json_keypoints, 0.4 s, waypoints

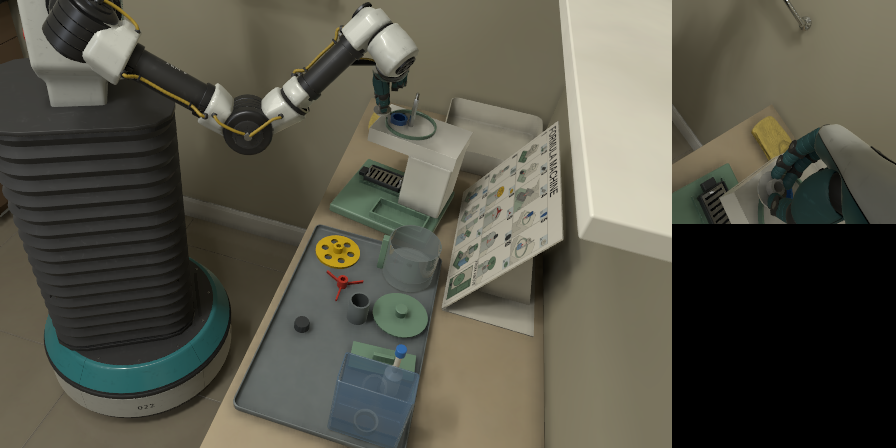R 611 -193 1031, 21 7 -97, 24 96 12, 11, tips 15 33 124, 24 61 125, 6 59 125, -10 43 58, -21 41 52. Base. Camera 158 -1181 1633, 27 69 -67, 96 -27 11
{"arm": {"points": [585.4, -201.6, 1148.3, 607.1, -208.1, 1029.4, 614.7, -177.8, 1033.3], "thumb": [15.1, 33.4, 124.0], "index": [23.5, 61.0, 125.2], "middle": [5.8, 58.8, 125.3], "ring": [-9.8, 42.7, 57.9], "little": [-21.2, 40.8, 52.5]}, "base": [0.0, 0.0, 0.000]}

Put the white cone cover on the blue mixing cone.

{"arm": {"points": [639.6, -175.8, 1156.3, 654.1, -186.8, 1037.3, 656.0, -166.9, 1037.3], "thumb": [15.5, 39.9, 122.2], "index": [22.8, 57.2, 124.1], "middle": [6.6, 56.7, 124.4], "ring": [-10.7, 42.6, 58.0], "little": [-21.7, 40.8, 53.1]}, "base": [-0.2, 0.0, 0.000]}
